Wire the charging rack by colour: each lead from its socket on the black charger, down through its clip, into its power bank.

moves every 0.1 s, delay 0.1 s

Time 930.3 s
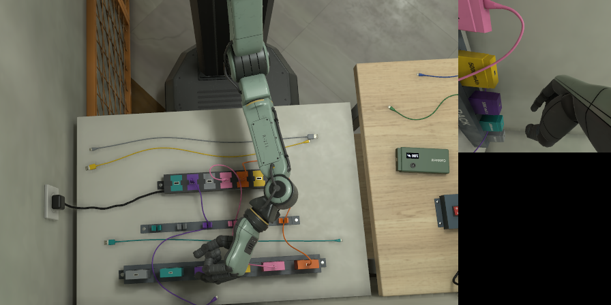C578 R482813245412544481510477403017t517531648i522581651m508553590r487548580e511798371

R488505506516488494500t501500501i499500500
R487506506516487494500
R487507506515486494500i499500500
R486508507514486494500t501501500
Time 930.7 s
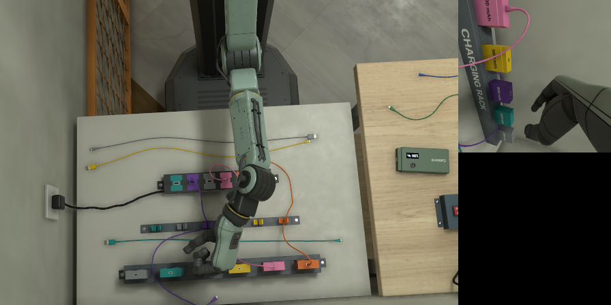C578 R477816248421557476528499404017t518531649i521581651m508553590r487548580e506799373

R484509509513485494500i499500499
R484510509513484494500
R483511509512483494500t501500500
R482511508511481494500
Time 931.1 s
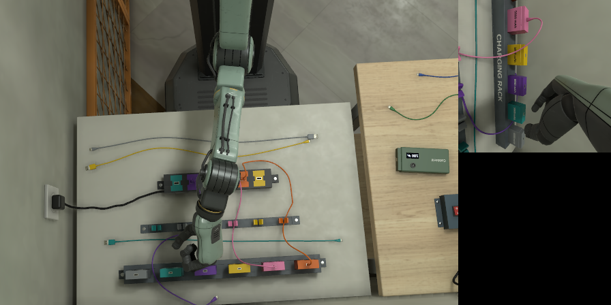C578 R469821252435570470554514417016t519531649i521581650m508553590r487548580e502799373

R481513508510479494500
R480515507509478493500
R479516505509477491500
R478518504508476490500
